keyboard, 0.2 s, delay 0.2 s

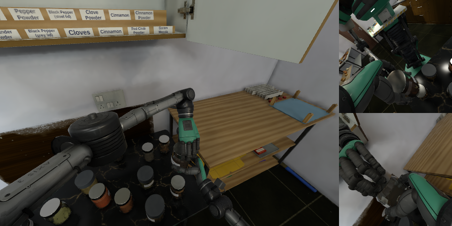R 43 504 345, -90 1 43, 43 -1 90, 70, tips 16 3 124, 20 88 125, 4 88 125, -13 89 122, -28 90 109. L 52 438 341, -3 100 -1, -14 1 99, 66, tips 16 -6 125, 21 -87 126, 5 -87 125, -13 -81 122, -27 -83 109. Base. Head 0 36. Camera 1469, 0 59 81, 100 0 0

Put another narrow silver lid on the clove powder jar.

R> x15 L> q1 z2 thumb 0 13 0 index 1 -8 0 middle 0 -5 0 ring 0 -2 0 little 0 -2 0
